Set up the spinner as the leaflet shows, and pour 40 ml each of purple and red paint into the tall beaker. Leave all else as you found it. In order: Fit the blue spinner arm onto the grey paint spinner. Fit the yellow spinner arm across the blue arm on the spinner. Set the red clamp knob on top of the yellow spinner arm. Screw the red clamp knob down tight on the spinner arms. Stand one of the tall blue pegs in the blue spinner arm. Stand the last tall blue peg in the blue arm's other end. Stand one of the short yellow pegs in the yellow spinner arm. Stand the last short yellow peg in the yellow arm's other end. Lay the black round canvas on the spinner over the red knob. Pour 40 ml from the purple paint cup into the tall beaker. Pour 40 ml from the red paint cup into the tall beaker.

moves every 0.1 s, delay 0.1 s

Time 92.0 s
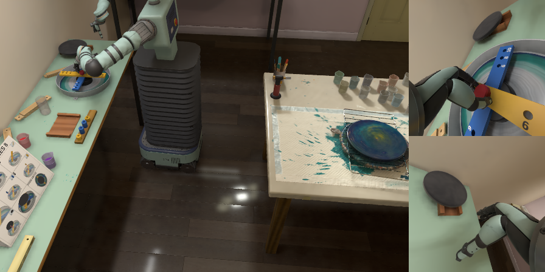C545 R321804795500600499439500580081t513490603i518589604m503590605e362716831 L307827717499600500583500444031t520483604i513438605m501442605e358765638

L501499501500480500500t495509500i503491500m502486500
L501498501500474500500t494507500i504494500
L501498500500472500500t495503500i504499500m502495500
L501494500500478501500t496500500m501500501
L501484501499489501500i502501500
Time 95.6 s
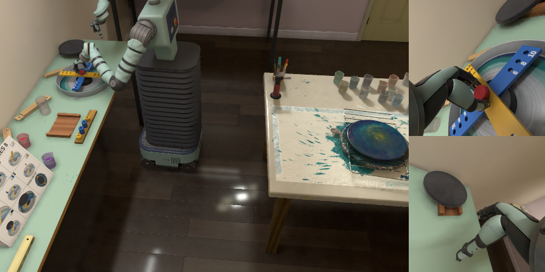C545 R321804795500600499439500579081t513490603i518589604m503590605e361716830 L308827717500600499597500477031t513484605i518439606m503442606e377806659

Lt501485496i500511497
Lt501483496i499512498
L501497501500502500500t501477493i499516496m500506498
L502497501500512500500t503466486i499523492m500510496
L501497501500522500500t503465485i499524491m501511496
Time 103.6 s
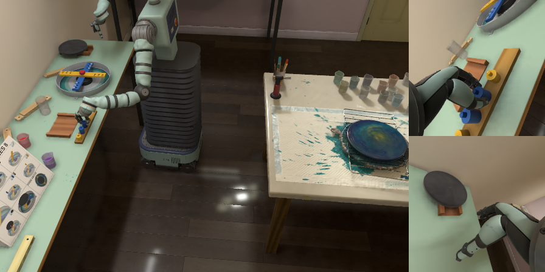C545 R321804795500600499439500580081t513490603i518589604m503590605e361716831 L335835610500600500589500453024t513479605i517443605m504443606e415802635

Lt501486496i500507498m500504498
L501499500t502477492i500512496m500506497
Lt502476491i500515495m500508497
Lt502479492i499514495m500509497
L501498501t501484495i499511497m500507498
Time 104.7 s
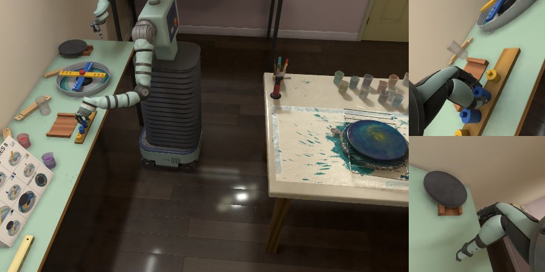C545 R321805795500600499439500580081t513490603i518589604m503590605e361716830 L335835610500600500589500454020t513476604i518444605m503444605e415802635

L501473500e500492492
L501459501e501486486
L501451502e502480481
L501449504t502481494i499513496m501508497e501477480
L500455511t502478493i499514495m501509497
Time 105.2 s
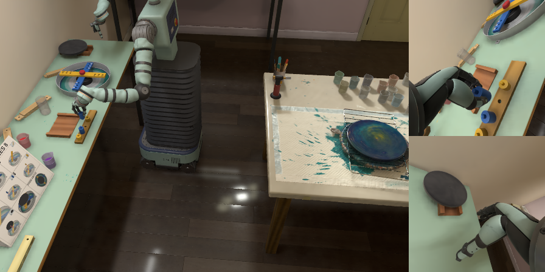C545 R321805795500600500439500580081t513490603i518589604m503590605e361716831 L335816610500600500589500454020t513476604i518444605m503444605e416796628

L497465520t503476491i499516494
L495477532m500509496
L493487542i499515495
L492494549e494506505
L492497553e491509507
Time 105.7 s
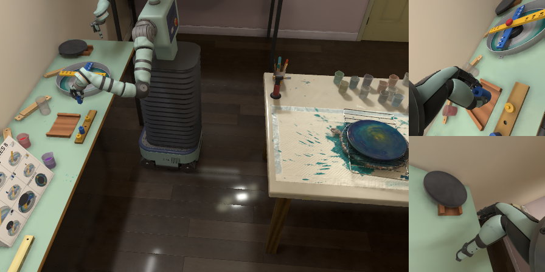C545 R321805795500600500439500580081t513490603i518589604m503590605e361716831 L332803626500600499589499454019t513476604i518445605m503444605e417789623

L491498554e488508506
L491499554e485507505
L491499554e481506506
L491498553e478505507
L491498554e474504508
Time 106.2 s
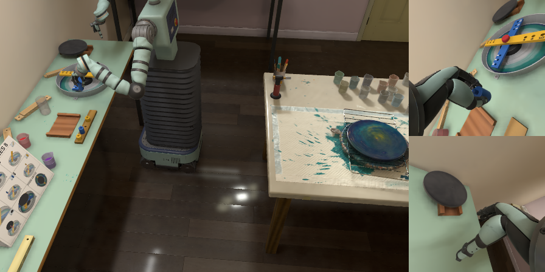C545 R321804795500600500439500580081t513490603i518589604m503590605e361716830 L327803655500600499589499454019t513476604i517445605m503444605e410792626

L491498554e470505510
L491498554e467505513
L491498554e465505516
L491498554e463505520
L491498554e462506525
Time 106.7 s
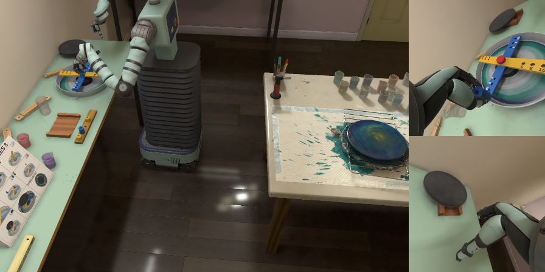C545 R321805795500600500439500580081t513490603i518589604m503590605e361716830 L322803684500600499589499454019t513476604i517445605m503444605e393794632

L491498554e462506530
L491498555e464506534
L490498555e465505537
L491498554t501476491m501509497e468504540
L491498554e471503542
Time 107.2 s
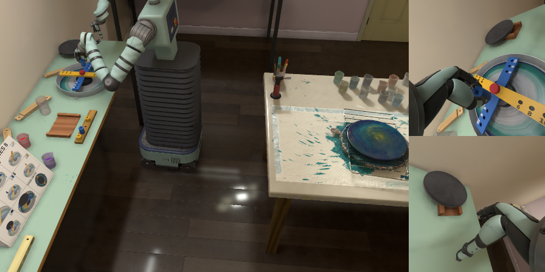C545 R321805795500600500439500580081t513490603i518589604m503590605e361716830 L316803713500600500589500454019t513476604i517445605m503444605e373796648

L491498554e474501544
L492499552e479499543
L493501548e484499540
L495510533
L498519518
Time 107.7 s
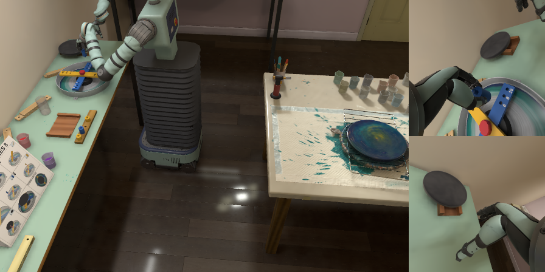C545 R321805795500600499439500580081t513490603i518589604m503590605e361716830 L311804740500600500589500454019t512476604i517445605m503444605e360796670

L500525507
L501528501
L501525499t503480493i500514495m501509497
L501521500t502484495i500511496m501507497
L500513500
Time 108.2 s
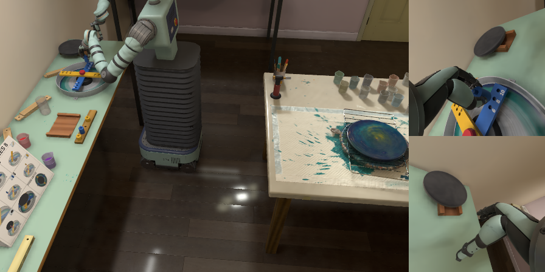C545 R321804795500600499439500580081t513490603i518589604m503590605e361716830 L311818743500600500589500454020t512476604i518445605m504444605e364801672

L501506500t502483495i499511497
L501503500m500507498
L501502500
hold
hold
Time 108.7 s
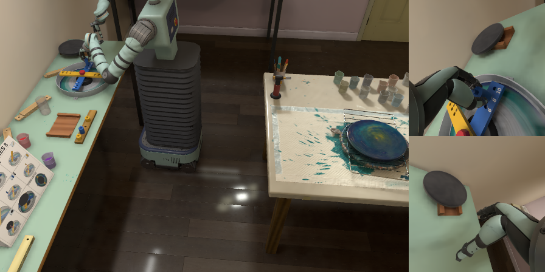C545 R321805795500600499439500580081t513490603i518589604m503590605e361716830 L310822743500600500589500454020t512477604i518445605m504444605e366802671

L501499500
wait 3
L501498499
Lt503482495
hold
hold
L501500501500500501500
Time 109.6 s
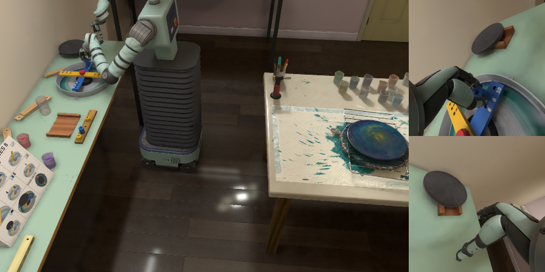C545 R321805795500600499439500580081t513490603i518589604m503590605e361716830 L310822743500600500589500454020t512477605i518445605m504444605e366802671

L501502501
L501503501500500501500
L501503500
L501503500
L501503500t503481494i499512496
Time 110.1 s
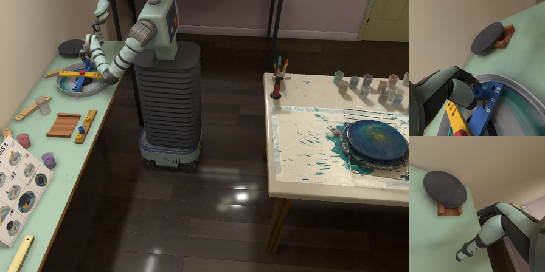C545 R321805795500600499439500580081t513490603i518589604m503590605e361716830 L310824743499600500589501454020t513477605i518445605m504444605e367803671

L501502500t503479493i499513495m500508497
Lt503477492i499515495
Lt503475491m500509497
Li499515495
L501502500t504472488i499518493m501510496
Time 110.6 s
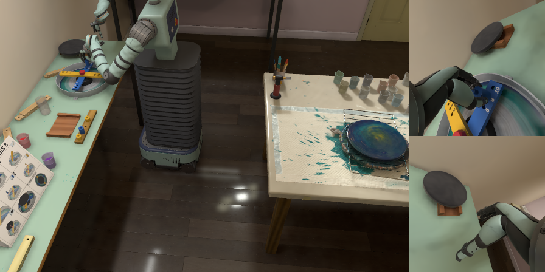C545 R321805795500600499439500580081t513490603i518589604m503590605e361716830 L310825743498600500589501454019t513477605i518445605m503445605e367803671

L501505499t504468485i499521491m501512495
L501508499t504467485
L501509499i498522491
L500510499
L500508499
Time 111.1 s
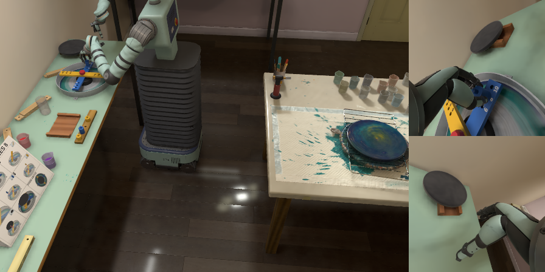C545 R322804795500600499439500580081t513490603i518589604m503590605e361716830 L310826743498600500589502454018t513476604i520446605m504445605e368803671

Lt504467484i498520491
hold
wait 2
L501502499t503474490i497515495m500509497
L501499499t501491498i498505499m500503499
L500499499t500501500i499499500m500501500
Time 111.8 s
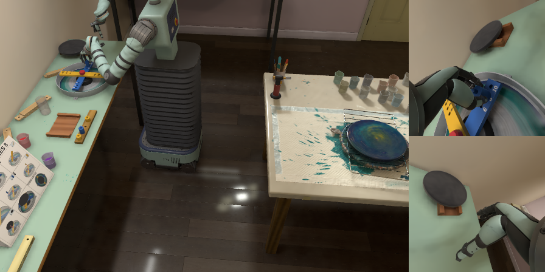C545 R322805795500600499439500580081t513490603i518589604m503590605e361716830 L311827743498600500589501454018t513476604i521446605m503444605e368803671

Lt500502500i500499500m500499500
L501499499t500501500i500498500m500498500
L501497500t500501500i500498500m500498500
L501488500t500506500i500494500m500495500
L501477500t500511500i499489500m500491500
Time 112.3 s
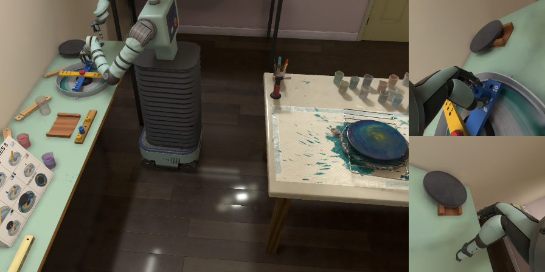C545 R321804795500600499439500580081t513490603i518589604m503590605e361716830 L310826743499600500589501454024t513479604i521443605m503442605e368803671

L502466500t500509500i498492500
L502460498t500501500i498499500m500499500
L503465488t499500500i498500500m500499500
L505475475t500499500
L507487460m500499500
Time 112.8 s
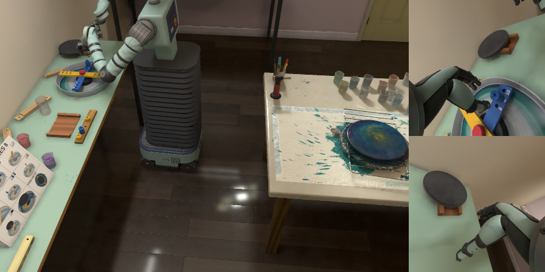C545 R321805795500600499439500580081t513490603i518589604m503590605e361716830 L311809740498600500589501454038t513486605i518436605m503435605e363799671

L509495450
L510498446
L510499446
L509499446
L509499447e531493463
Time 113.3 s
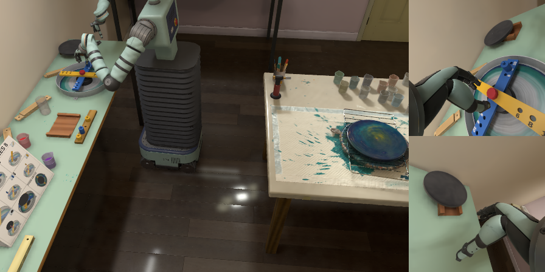C545 R321804795500600499439500579081t513490603i518589604m503590605e361716830 L316807712498600500588502453039t513487605i518435605m503435605e373798650

L509499447e533493467
L510499447e534491470
L510499447e535490473
L510498447e534490478
L509498447e533491482
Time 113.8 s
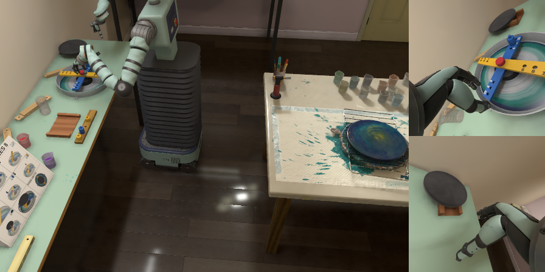C545 R321804795500600499439500579081t513490603i518589604m503590605e361716830 L320807682498600500588502453039t513487605i518435605m503435605e392793631

L509499447499500499500e530492486
L510499448e528493489
L509499448e525494492
L509499448e521494493
L510498448e518494494
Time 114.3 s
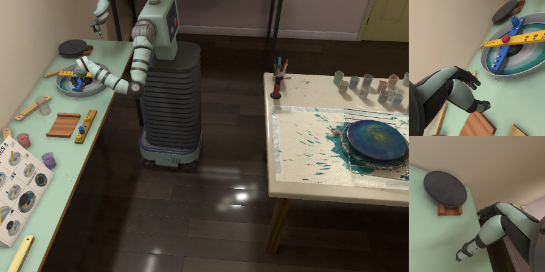C545 R321804795500600499439500579081t513490603i518589604m503590605e361716830 L325806653499600501588501453039t513487605i518435605m503435605e410789624

L510498447e514494496
L509498447e510494496
L509499448e506494496
L509500448e502493496
L509499448e499492496
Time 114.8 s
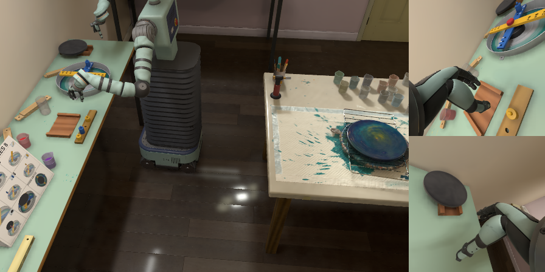C545 R321804795500600499439500579081t513490603i518589604m503590605e361716831 L330806623499600501588501453039t513487605i518435605m503435605e417786621

L509501450e495493496
L508506458e493496497
L507512467e492500500
L504519479e493507504
L503527490
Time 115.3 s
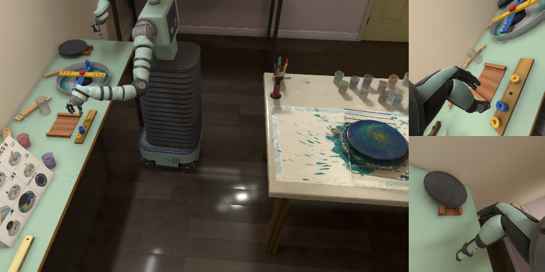C545 R321804795500600499439500579081t513490603i518589604m503590605e361716831 L334810599499600501588501453039t513487605i518435605m503435605e416783619

L502532498
L501531501
L500520501
L500507501
hold
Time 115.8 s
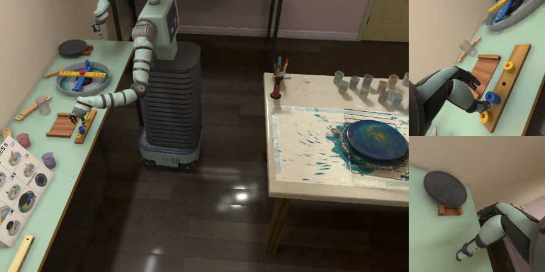C545 R321804795500600499439500580081t513490603i518589604m503590605e361716831 L334824598499600500588501453039t513487605i518435605m503435605e414789624

hold
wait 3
L502498502
hold
hold
hold
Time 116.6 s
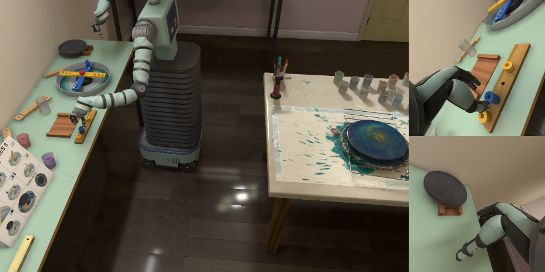C545 R321804795500600499439500580081t513490603i518589604m503590605e361716831 L334825598499600500588500453039t513487605i518435605m503435605e414790624

L501506501
L501514501
L501519501
L501519502t500497500i500502500m500503500
L501513502t500495500i500505500m500505500
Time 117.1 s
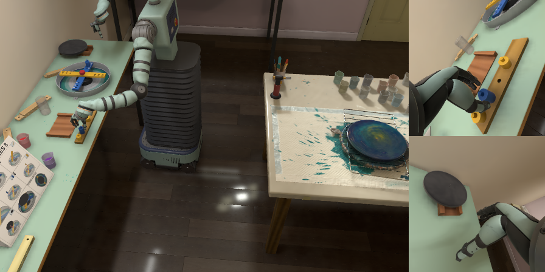C545 R321805795500600499439500580081t513490603i518589604m503590605e361716831 L334832598499600500588501453039t513486605i518435605m503435605e413792625

L501506501t500495500m500505500
L501502500t500495500i500505500m500505500
Lt500496500i500504500m500505500
L501498501t500496500i500504500m500505500
Lt500496500i500504500m500505500
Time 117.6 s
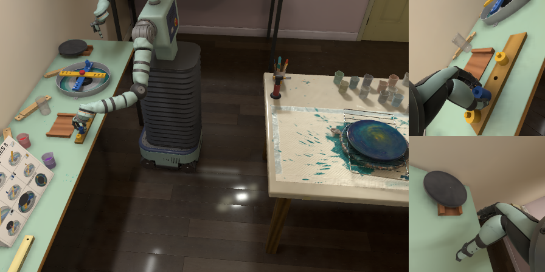C545 R321804795500600499439500580081t513490603i518589604m503590605e361716831 L334835598499600500588501453026t513480605i518442605m503442605e413794627

Lt500495500i500504500m500505500
Lt500499500i500501500m500501500
Lt500490497i500505498m500503498
L501498501500500499500t501481494i499510497m501506497
Lt502475491i499514495m501509496
L501495501
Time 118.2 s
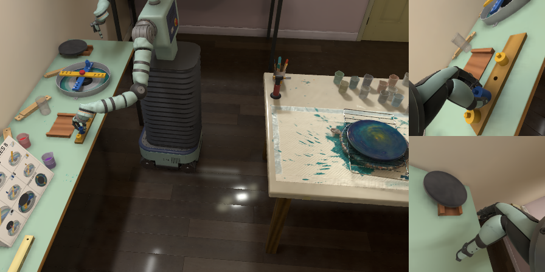C545 R321804795500600499439500580081t513490603i518589604m503590605e361716831 L334835598500600500588500453020t513477604i518445605m503444605e412794627

L501489501i499515495
L501481500t501484495i499510497m500507497
L501465500e502489492
L501450502m500507498
L501446504t501482495i500511497
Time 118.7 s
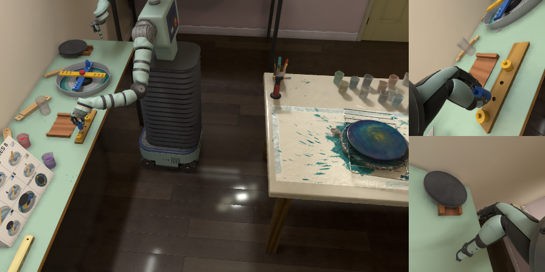C545 R321804795500600500439500580081t513490603i518589604m503590605e361716831 L334824598500600500588500453020t513477604i517445605m503445605e414791624

L499450508t502480493i500513496m501508497
L496461518t502478492i500514495m501509496
L492473529t502477491i499515495
L489485541e498502501
L486493549
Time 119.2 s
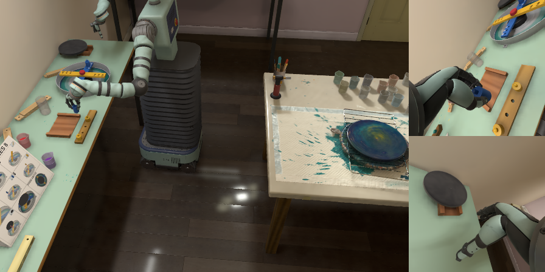C545 R321804795500600500439500580081t513490603i518589604m503590605e361716831 L331803608501600499588499453019t513477604i518445605m503445605e416780618

L485497552
L485498554501500501500
L485499554e485508506
L485499553e480507506
L484498554e477505506
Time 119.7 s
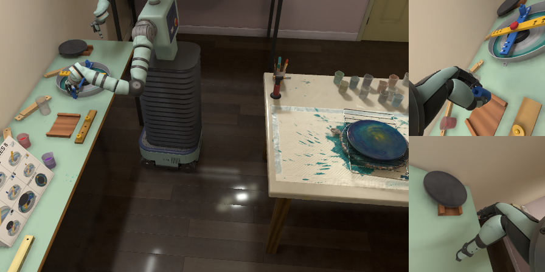C545 R321804795500600500439500580081t513490603i518589604m503590605e361716831 L322803637500600500589500453019t513476604i518445605m503445605e411783620

L484498554e473504507
L484498554e470504509
L485498554e468505511
L485498554e465506515
L485498554e463507519
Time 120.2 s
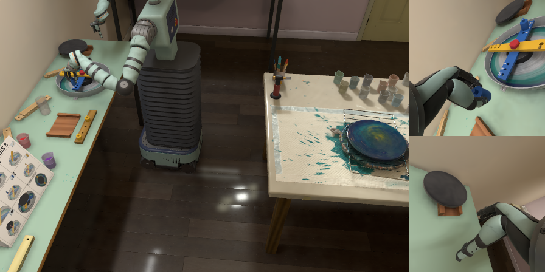C545 R321805795500600500439500580081t513490603i518589604m503590605e361716830 L314803666500600500589500454019t513476604i518445605m503445605e396785624

L484498554e462507523
L485500551e465508525
L490508538
L494517523
L498524510
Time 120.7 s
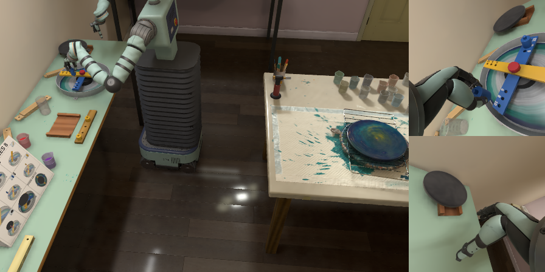C545 R321805795500600499439500580081t513490603i518589604m503590605e361716830 L306806690500600500589500454019t513476604i518445605m503445605e379789635

L500528503t502484495i499510497m500507498
L501527501
L501523501
L501514501
L501507501
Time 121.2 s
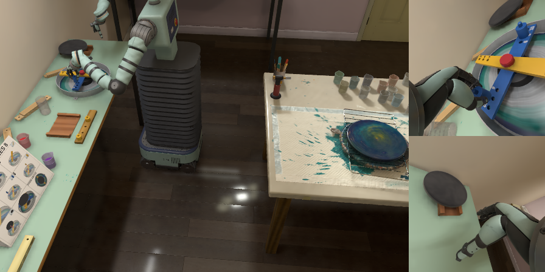C545 R321804795500600499439500580081t513490603i518589604m503590605e361716830 L306820692500600500588500453020t513477604i518445605m503445605e383796639

L501503500
L501502500
hold
hold
hold
L502500501500500501500
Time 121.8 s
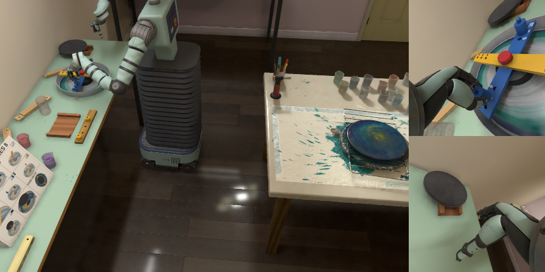C545 R321804795500600499439500580081t513490603i518589604m503590605e361716830 L305822692500600500588500453020t513477604i518445605m503445605e384797640

L502502501499500503500e505506505
L502503501t500484495e504507505
L502503501
L501504501
L501503501t501483495i499511497m501508497
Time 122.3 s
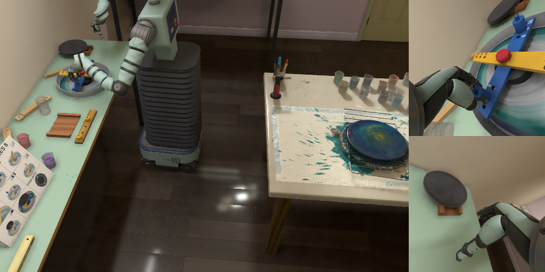C545 R321804795500600499439500580081t513490603i518589604m503590605e361716830 L306824692497600500588502453020t513477604i518445605m503445605e386799641

L501503500t501481494i499513496
L501502500t502478492i499514495m501509496
Lt502477492i500515495
hold
Lt503473489i499517494m501510496
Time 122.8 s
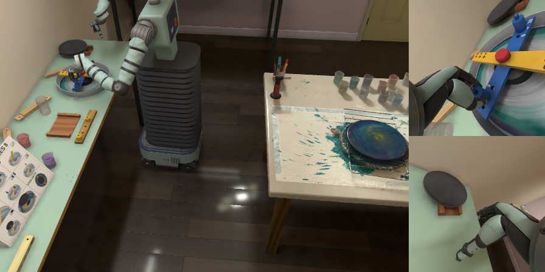C545 R321805795500600499439500580081t513490603i518589604m503590605e361716830 L306825692497600500588502453019t513477604i518445605m503445605e386800641

L501504499t503468486i498519492m501512495
L501508499i498520492
L501509499
L501509499
hold
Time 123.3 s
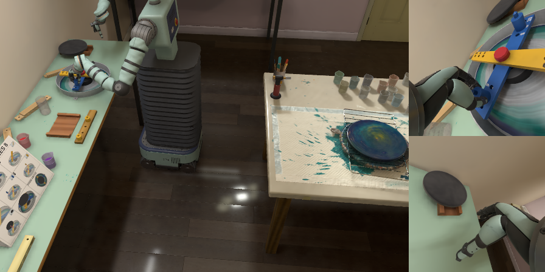C545 R322804795500600499439500580081t513490603i518589604m503590605e361716830 L306826692497600500588503453019t513477604i515446605m503445605e386800641

L501506498
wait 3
L501503499t501483495i501511497m500506498
L501501500t499500500i500501500m500501500
L501500500t500501500i500499500m500499500
Lt500501500i499498500m500498500
